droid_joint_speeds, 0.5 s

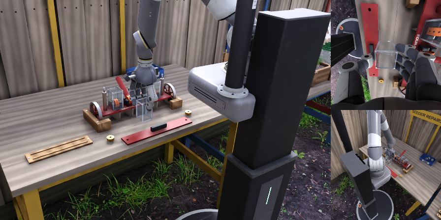R joints -60 38 -32 130 45 29 -28, 400 203 123, 0 0 -100, 100 8 0, 48, tips 0 -37 176, 30 33 178, 0 34 178, -30 33 178. Torso joints 899. Base. Camera -634 756 719, 74 -48 -47, -52 -85 4

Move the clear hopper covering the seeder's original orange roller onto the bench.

[0.20, 0.16, 0.23, -0.06, 0.23, -0.19, -0.12, 0.78, 0.000, 0.000, 0.000, 0.000, 0.000, 0.000, 0.000, 0.000, 0.000, 0.000, 0.000, 0.000, -0.001, 0.000, 0.000, 0.000]
